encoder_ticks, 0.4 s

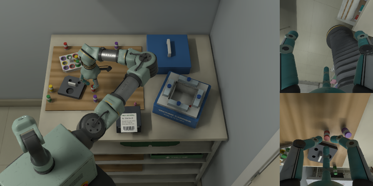R joints 112 87 -122 115 -123 95 73, 349 -480 915, 1 0 -100, -29 96 -1, 25, tips 0 -20 147, 18 10 147, -18 10 147. L joints 106 22 -89 103 -112 114 -46, 449 56 1086, 0 0 -100, 0 -100 0, 142, tips 0 82 147, 71 -41 147, -71 -41 147. Torso joints 379. Base. Camera -449 111 2362, 34 -42 -84, -74 -67 4
3317,3036,656,3357,652,3127,2875,25,0,-20,147,18,10,147,-18,10,147,3255,2302,1031,3224,779,3343,1526,142,0,82,147,71,-41,147,-71,-41,147,379,0,0,2048

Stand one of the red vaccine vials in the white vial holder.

3312,3037,654,3358,653,3120,2875,29,0,-22,147,20,11,147,-20,11,147,3255,2302,1031,3225,779,3343,1526,142,0,82,147,71,-41,147,-71,-41,147,379,0,0,2048
